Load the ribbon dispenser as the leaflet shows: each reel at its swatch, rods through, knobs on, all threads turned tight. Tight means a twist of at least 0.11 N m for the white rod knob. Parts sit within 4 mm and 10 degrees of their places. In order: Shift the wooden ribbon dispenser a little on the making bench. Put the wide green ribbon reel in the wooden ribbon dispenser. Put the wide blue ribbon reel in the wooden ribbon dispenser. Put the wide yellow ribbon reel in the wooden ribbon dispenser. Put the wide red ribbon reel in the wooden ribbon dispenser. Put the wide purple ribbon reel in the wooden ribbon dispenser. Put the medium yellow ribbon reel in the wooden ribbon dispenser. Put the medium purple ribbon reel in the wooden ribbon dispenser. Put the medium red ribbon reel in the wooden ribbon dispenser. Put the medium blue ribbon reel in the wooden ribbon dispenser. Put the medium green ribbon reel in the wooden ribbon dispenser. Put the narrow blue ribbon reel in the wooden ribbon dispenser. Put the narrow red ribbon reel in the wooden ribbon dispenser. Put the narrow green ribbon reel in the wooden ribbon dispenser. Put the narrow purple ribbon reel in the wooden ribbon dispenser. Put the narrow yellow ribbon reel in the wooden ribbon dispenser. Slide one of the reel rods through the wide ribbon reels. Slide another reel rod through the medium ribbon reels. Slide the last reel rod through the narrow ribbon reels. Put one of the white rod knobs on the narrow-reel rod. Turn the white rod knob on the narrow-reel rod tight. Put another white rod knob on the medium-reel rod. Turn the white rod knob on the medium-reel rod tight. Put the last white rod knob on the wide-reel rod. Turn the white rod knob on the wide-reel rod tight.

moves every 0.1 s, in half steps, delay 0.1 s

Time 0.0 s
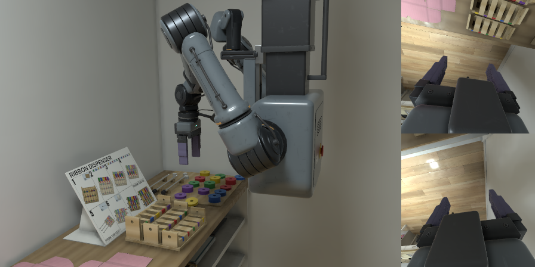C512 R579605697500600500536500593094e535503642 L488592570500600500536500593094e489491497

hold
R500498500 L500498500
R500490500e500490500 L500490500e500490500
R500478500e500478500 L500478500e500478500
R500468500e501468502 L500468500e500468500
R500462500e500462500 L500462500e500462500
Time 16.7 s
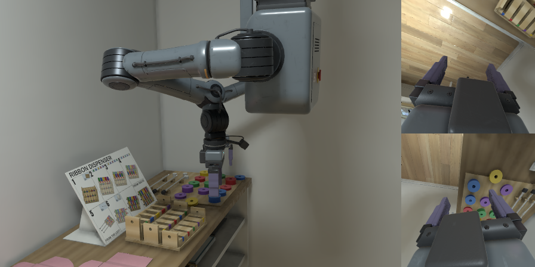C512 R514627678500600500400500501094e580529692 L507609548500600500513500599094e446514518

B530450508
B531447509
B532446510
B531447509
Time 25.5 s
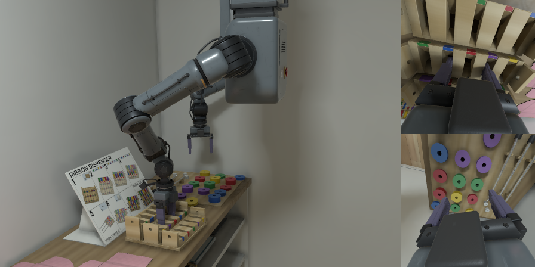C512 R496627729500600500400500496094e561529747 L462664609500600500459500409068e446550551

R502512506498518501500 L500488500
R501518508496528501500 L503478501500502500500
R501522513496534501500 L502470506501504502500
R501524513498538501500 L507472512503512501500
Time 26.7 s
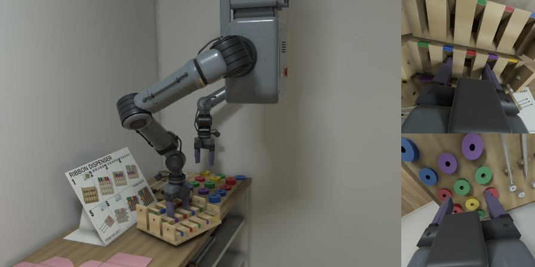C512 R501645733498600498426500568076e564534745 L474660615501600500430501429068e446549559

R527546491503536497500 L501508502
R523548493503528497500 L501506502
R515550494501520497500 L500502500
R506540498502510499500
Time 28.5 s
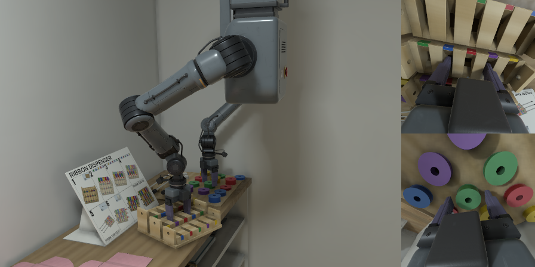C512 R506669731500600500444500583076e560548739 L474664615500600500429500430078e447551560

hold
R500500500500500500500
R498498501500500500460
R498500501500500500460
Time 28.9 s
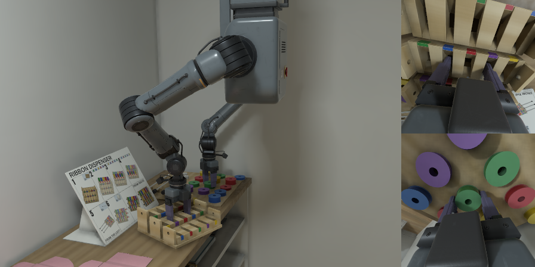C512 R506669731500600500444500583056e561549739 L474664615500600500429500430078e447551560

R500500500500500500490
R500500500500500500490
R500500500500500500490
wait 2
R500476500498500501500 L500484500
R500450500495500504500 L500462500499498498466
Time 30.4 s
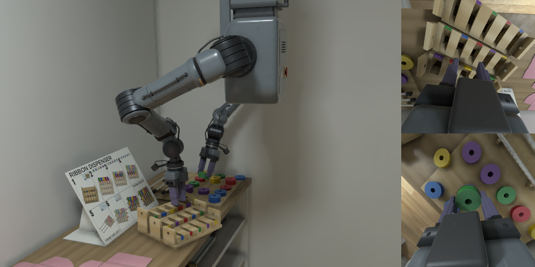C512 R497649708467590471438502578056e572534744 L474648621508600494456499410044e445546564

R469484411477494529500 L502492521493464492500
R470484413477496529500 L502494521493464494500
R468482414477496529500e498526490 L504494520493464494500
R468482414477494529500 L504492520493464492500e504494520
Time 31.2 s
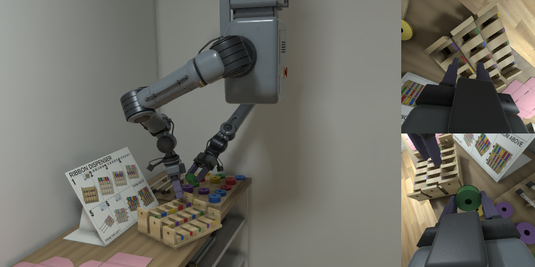C512 R484642671440556443431500573056e572548738 L475644630523597492510489401044e447546571

R491496478 L504492520493464492500e504502511
L502492521493464492500e500490515
R500500500 L500492522493464494500e501492513
L502492521493464494500
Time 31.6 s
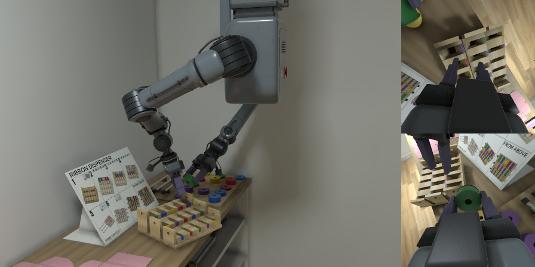C512 R483642668438553441431500572056e572550737 L476643634530595494536483408044e448545573

L504492520493464492500
L502492521493464492500e502500506
L502492521493464492500e499492507
L502492521493464494500e500498504
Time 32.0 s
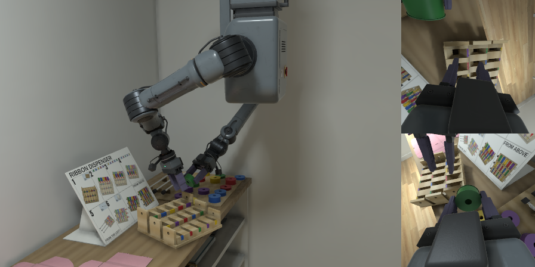C512 R483642668438553441431500572056e572550737 L476641639537593498558475423044e449546574

L504492520493464492500
L504492520493464492500
L501492519493464492500
L502494521493464494500
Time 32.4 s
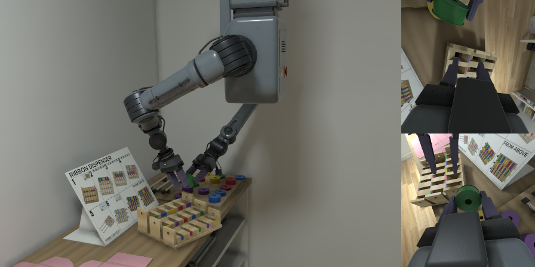C512 R483642668438553441431500572056e572550737 L477639643542591503575467443044e449548574

L502494521493464494500
L502492521493464492500
L502492521493464492500
L504492520493464492500
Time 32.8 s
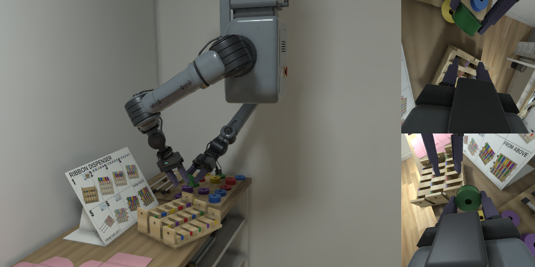C512 R483642668438553441431500572056e572550737 L477638648545589510586460468044e451550573

L504492520493464492500
L501492519493464494500
L502492521493464494500
L502492521493464492500
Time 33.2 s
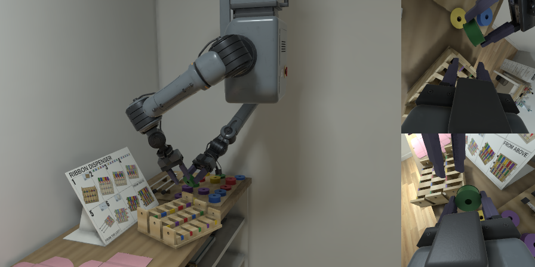C512 R483642668438553441431500572056e572550737 L478636652545587518589455495044e452553570

L504494520493464492500
L502492521493464492500
L502492521493464492500
L502492521493464494500
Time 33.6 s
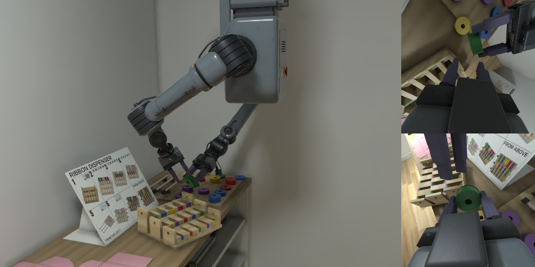C512 R483642668438553441431500572056e572550737 L478634657545586525584450522044e454557569

L502492521493464494500
L504492520493464492500e503510492
L504492520493464492500
L501494519493464494500
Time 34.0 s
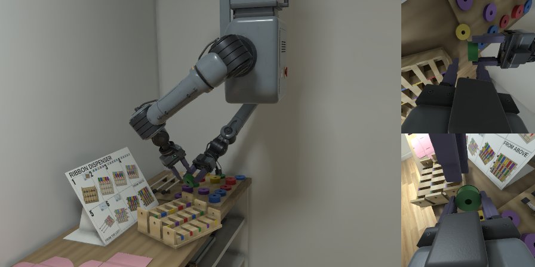C512 R483642668438553441431500572056e572551737 L479632661541585532571448547044e455559567

L502494516496472495500
L503496512497480497500
L500498506
L501498502499498498500
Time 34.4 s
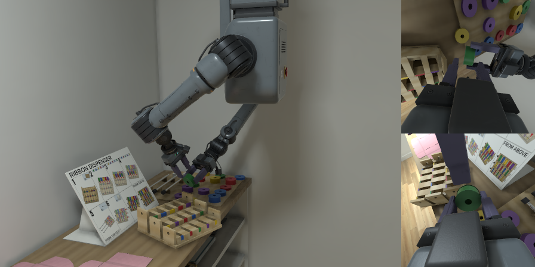C512 R483642668438553441431500572056e572551737 L479632664538585536562448559044e456561566

hold
hold
L507516508
L512530514
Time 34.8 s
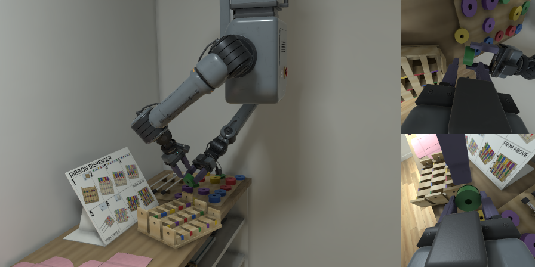C512 R483642668438553441431500572056e572551737 L479633665538585536561447559044e457562567

L513528512
L509520507
L504512505
hold
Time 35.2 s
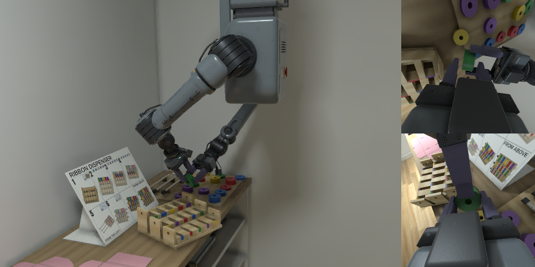C512 R483642668438553441431500572056e572551737 L482637667538585536562447559044e459563570

hold
L499500498500500500460
L500500500500500500460
L500500500500500500460
hold
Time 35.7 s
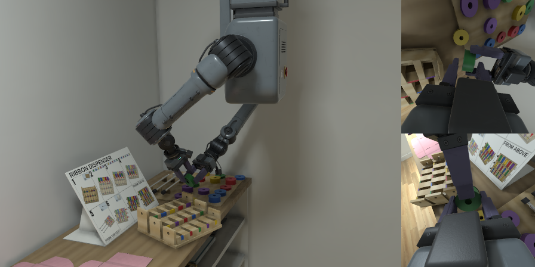C512 R483642668438553441431500572056e572551737 L481637667538585536562447559038e459563570

L500500500500500500462
L499500498
R500500500500500500520
hold
L500500500
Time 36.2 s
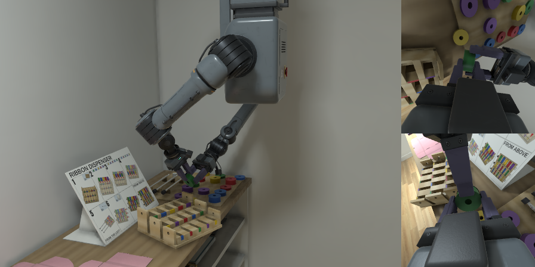C512 R483642668438553441431500572056e572551737 L481637667538585536561447559026e459563570

hold
hold
hold
R501498502 L499498498
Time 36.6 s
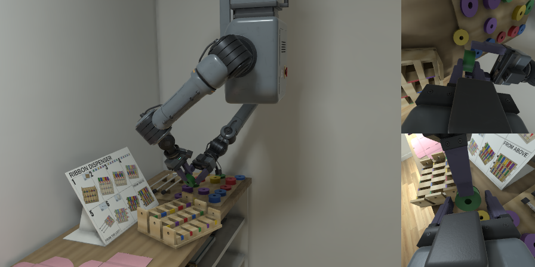C512 R483642668438553441431500572076e572551737 L481637667538585536562447559026e459563570

R507494506504500494500 L490498491497500503500
R513490512510500487500 L477496479494498507500
R522486522519500482500 L463494461489498511500
R529484525525500475500 L454494445486500514500
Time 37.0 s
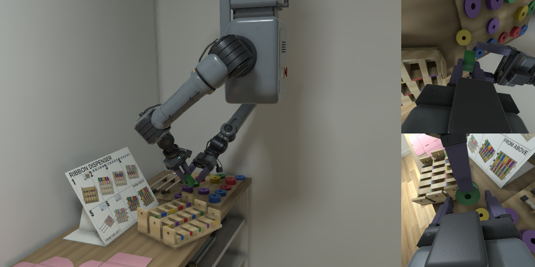C512 R485640670442560445431500573076e573545739 L478637663535587534563451561026e457562567

R532494526527500472500 L452496433484500515500
R534508521527500472500 L453496426484500515500e474478461
R537520517526500473500 L452496424486500514500e474476461
R537526517526500473500 L451496427486500514500e473468464
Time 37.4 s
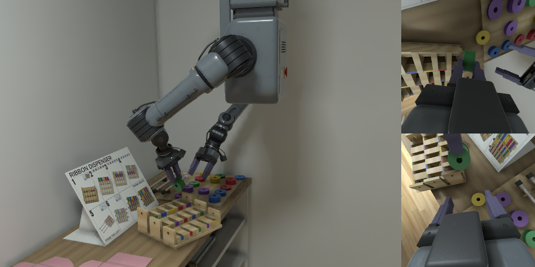C512 R493640675456580459431500573076e572540742 L468636648524594524567466566026e451557559

R537528517527500472500 L451498427484500515500e466454468
R537528517527500470500 L451496425484500515500e465448471
R537528517527500470500 L452496424484498515500e470452469
R539526517527500470500 L453496426484498515500e474452472
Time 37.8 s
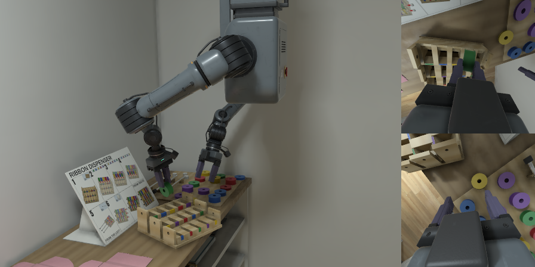C512 R501646679475594477431500573076e567544741 L457635632514598513570481569026e444547551

R539528517526498473500 L453498426484500515500e480460471
R535530516526500473500 L455500430486500514500e483464474
R529534512521500477500 L465514445489500511500e488472486
R518538508515500483500 L474528463492500507500e496490495
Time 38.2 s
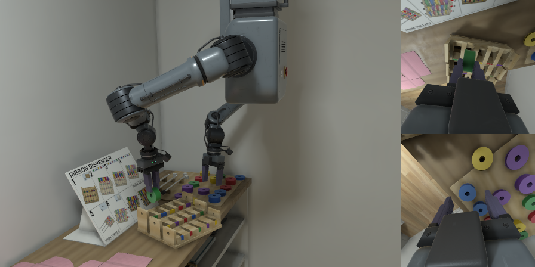C512 R509652683495600495431500572076e560553737 L447635616503600503571496570026e441539546

R513536506 L489532483e503506501
R504528500 L498528494
R503516501 L503516501
L501506502
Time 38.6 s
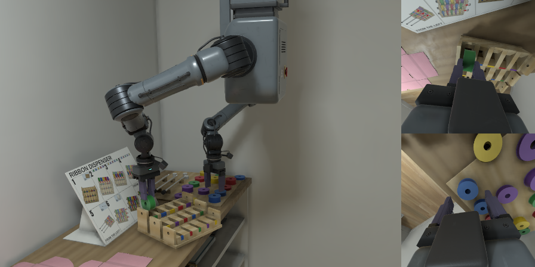C512 R511659684500600500431500572076e559557734 L445641613501600500571499570026e441541546

R499500498
hold
hold
hold
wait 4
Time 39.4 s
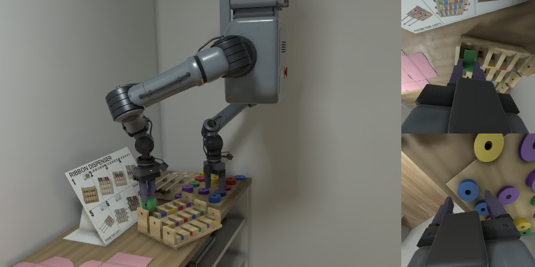C512 R511659684500600500431500572076e558557734 L445642613501600500571499570026e441541547

R499518498 L499506498
R497536497 L499512498
R499540496 L501520497
R499534498502500499460 L500526500
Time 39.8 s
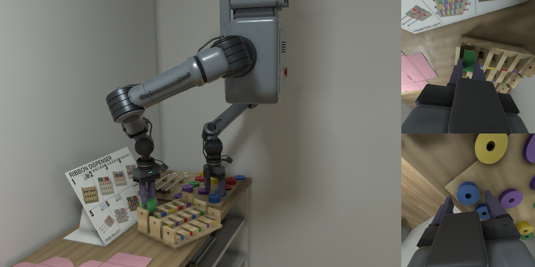C512 R511665683500600500431500572076e558560732 L445644613501600500571499570026e442542547

R500526500502500499460 L500526500
R500516500500500500460 L500520500
R500508500498500501460 L500510500
R500502500500500500460
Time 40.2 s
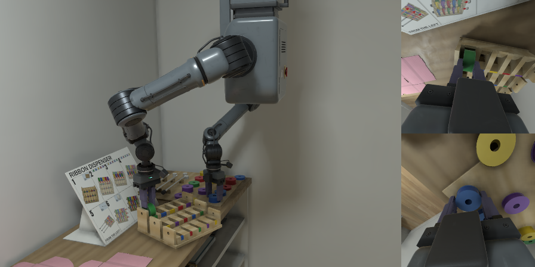C512 R510669683500600500431500572057e558561731 L445648613501600500571499570026e443545547

R500502500500500500490
R500502500500500500490
R500502500500500500490
L500500500
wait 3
R500482500499500503500 L500500500500500500510
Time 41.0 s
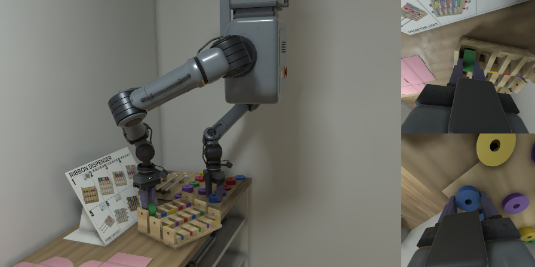C512 R510669683500600500431500572057e558562731 L445648613501600500571499570026e443545547

R500460500495500504500 L500500500500500500508
R501450502489500511500
R498450501482500520500
R493452494475500525500
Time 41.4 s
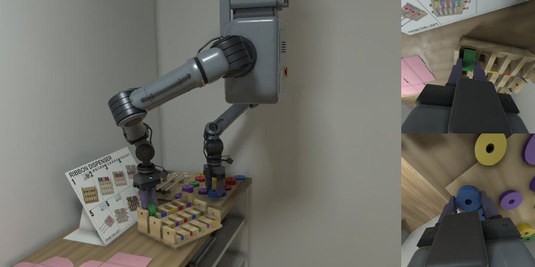C512 R510661683494600494431500572057e564553737 L445648613501600500571499570036e443545547

R484458491474500526500
R473466485474500527500
R464474480474500527500 L500496500
R458478476474500527500 L500478500
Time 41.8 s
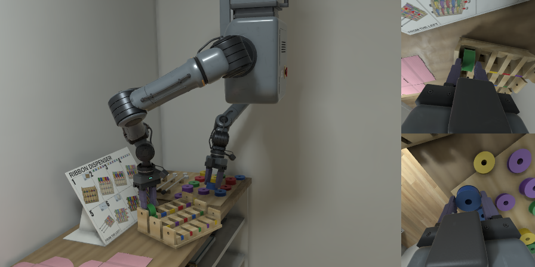C512 R506652681475594476431500572057e571544741 L445648613501600500571499570034e443544547

R456480477476500527500 L501460504500500500510
R456480477474500527500 L517456526505500496500
R456480477474500527500 L533460551511500489500e496490512
R459480478476500527500 L549472573515500483500e501500525
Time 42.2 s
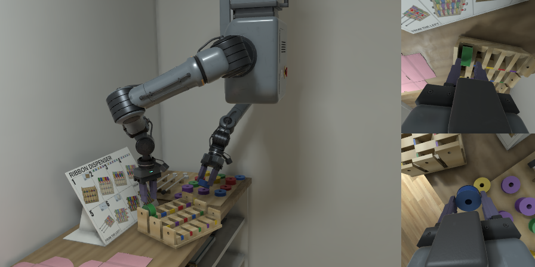C512 R497648675458581459431500572057e573544740 L448640617503600503571496570036e442542548

R456482477476500527500 L556482585518500480500e506510532
R459482478475500525500 L562486590520502479500
R459482478475500525500 L560486590520502479500
R467484483480500521500 L559486588520500479500
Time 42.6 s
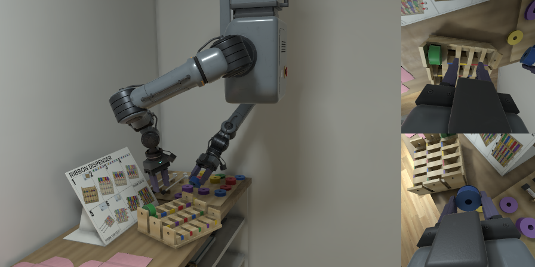C512 R487644670444563446431500572057e573548738 L460636635517597516570476568044e444545556

R478488487486500514500 L560486590520500479500
L560486590520502481500e518520540
R497498499499500503500 L556486587519502482500e518516540
R500500500 L545488570516500485500e517516532
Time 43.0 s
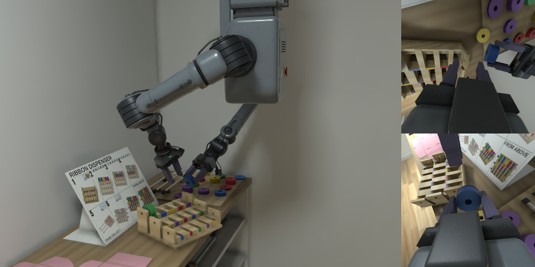C512 R483642668439553441431500572057e572551737 L473633655532590530565456562044e448550565

L533490549513500488500
L517494526
hold
hold
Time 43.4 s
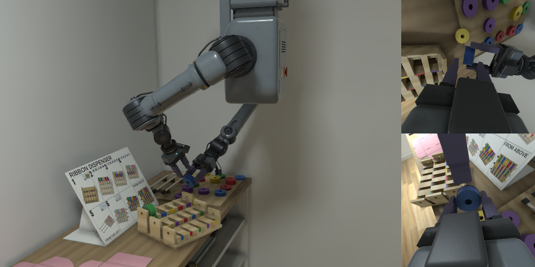C512 R483642668438552441431500572057e572551737 L479631664538585536562448559044e450552568

hold
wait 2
L501502497
hold
hold
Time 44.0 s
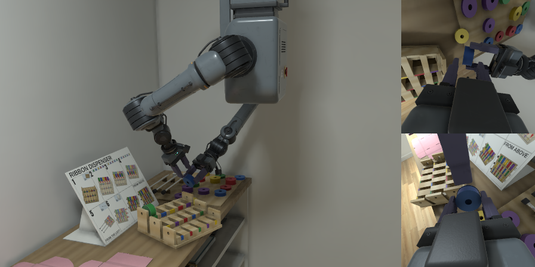C512 R483642668438552441431500572057e572551737 L479632664538585536562448559044e450552568

hold
L507518508
L517536515
L519536516
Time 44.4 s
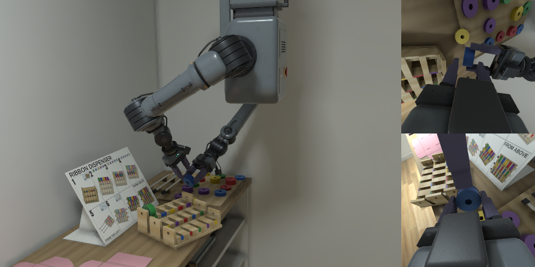C512 R483642668439552441431500572057e572551737 L481636665538585536562448559044e452554570

L512526513
L505514507
hold
hold
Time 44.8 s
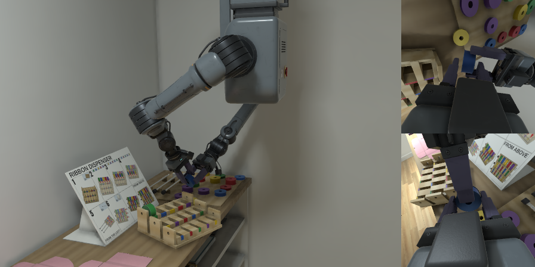C512 R483642668439552441431500572057e572551737 L482639667538585536562448559044e454555572

L500500500500500500460
L500500500500500500460
L500500500500500500460
hold
L500500500500500500470
hold
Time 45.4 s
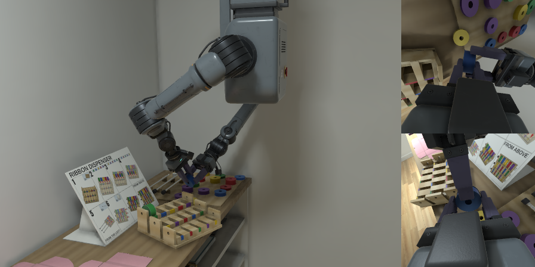C512 R483642668439552441431500572057e572551737 L482639667538585536562448559026e454555572

R500500500500500500519
hold
hold
hold
hold
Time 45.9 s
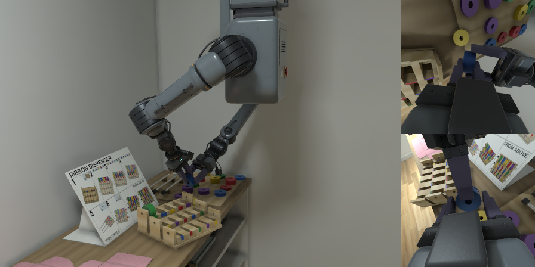C512 R483642668439552441431500572076e572551737 L482639667538585536562448559026e454555572

hold
R503498503 L497498499
R517486517506502493500 L490498491497500503500
R531478535511504485500 L479496480494498507500
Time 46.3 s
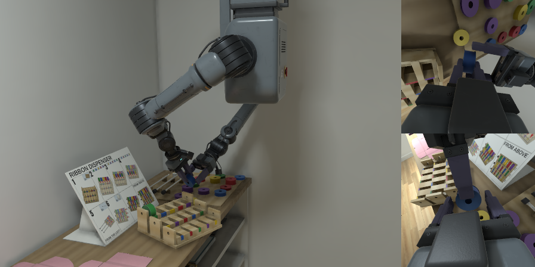C512 R485640669439555442431500572076e573548738 L481639666537586535562449559026e453555572

R536486563515504479500 L470496467491498510500
R537500582518504475500 L462496453487500512500
R533510594520506475500 L461496445484500515500e477472481
R532518597522506474500 L460496438484500515500
